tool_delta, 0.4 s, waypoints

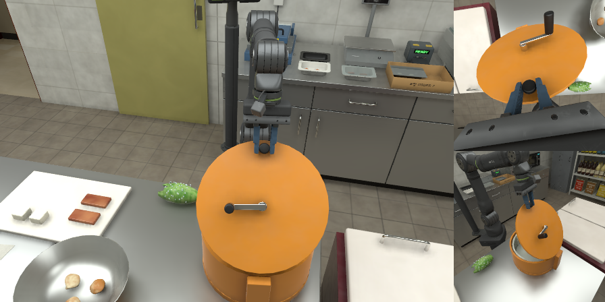R 94 521 704, -1 98 -21, -100 0 6, 28. Camera 951, 0 60 80, 100 0 0

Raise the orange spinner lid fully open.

R603500474500507500472
